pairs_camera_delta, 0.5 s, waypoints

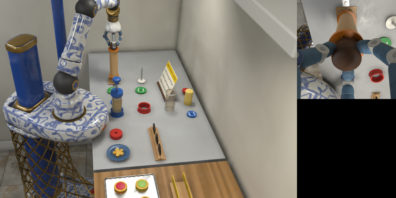R -200 -310 1978, -4 81 59, 91 27 -30, 32, tips 0 -25 146, 23 11 146, -18 14 145. Base. Camera 1165, 4 -81 -59

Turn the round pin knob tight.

position x=+3 y=-52 z=-37 rotation rx=-0.3 ry=+0.1 rz=+0.1 grip=+8 thumb thumb_x=+0 thumb_y=-6 thumb_z=+0 index index_x=+5 index_y=+3 index_z=+0 middle middle_x=-6 middle_y=+3 middle_z=+0 | base forward=+0 left=+0 turn_left=+0.0
